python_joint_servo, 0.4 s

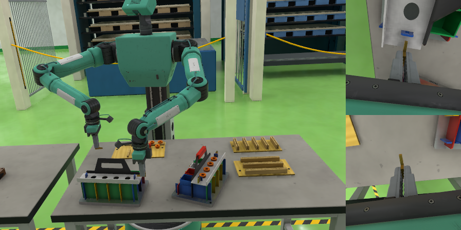R joints 81 39 -106 104 -102 71 -35, 538 -169 156, -1 0 -100, 97 23 -1, 4. L joints 72 16 -88 54 78 -77 -48, 739 132 133, 0 0 -100, -100 -6 0, 4. Torso joints 839. Base. Camera 1844 514 815, -92 -20 -34, -19 98 -5
right.servo_j([1.409, 0.677, -1.849, 1.815, -1.789, 1.241, -0.606])
right.gripper.move(0.004)
left.servo_j([1.256, 0.281, -1.534, 0.936, 1.356, -1.351, -0.838])
left.gripper.move(0.004)
torso.move(0.839)
base.move(0.000, 0.000, 0.000)

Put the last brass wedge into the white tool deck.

right.servo_j([1.424, 0.557, -1.802, 1.491, -1.672, 1.253, -0.756])
right.gripper.move(0.000)
left.servo_j([1.258, 0.284, -1.534, 0.941, 1.357, -1.354, -0.836])
left.gripper.move(0.000)
torso.move(0.837)
